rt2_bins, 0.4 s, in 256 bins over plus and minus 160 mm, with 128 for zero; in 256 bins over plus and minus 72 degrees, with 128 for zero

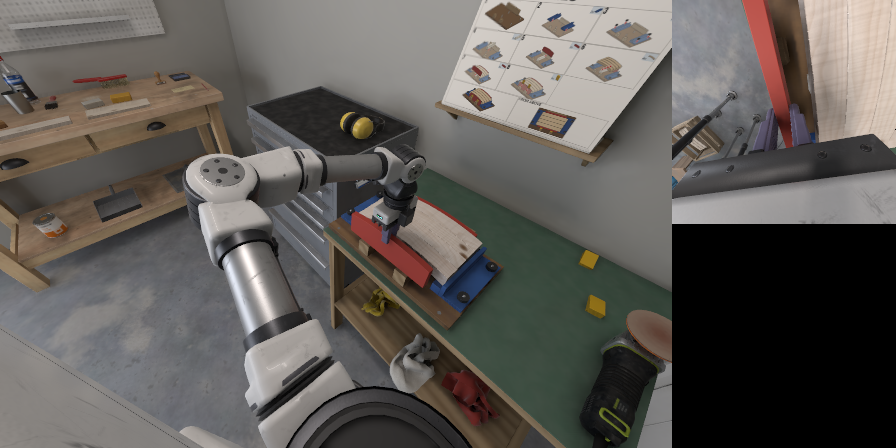R 740 76 141, 0 0 -100, 88 -47 0, 18. Base. Head 22 45. Camera 245 30 663, 66 27 -71, 37 -93 0

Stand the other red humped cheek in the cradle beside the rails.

0 142 120 138 123 117 128 254 128 128 128 128 128
